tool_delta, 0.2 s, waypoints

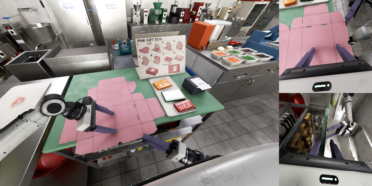R 27 476 156, -92 0 39, 0 -100 0, 40. L -142 458 235, 55 81 18, 30 0 -95, 95. Base. Head -15 46. Camera 478, 0 72 70, 100 0 0

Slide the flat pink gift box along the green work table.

R500500500500500500484 L495504507499499500465 B500500500
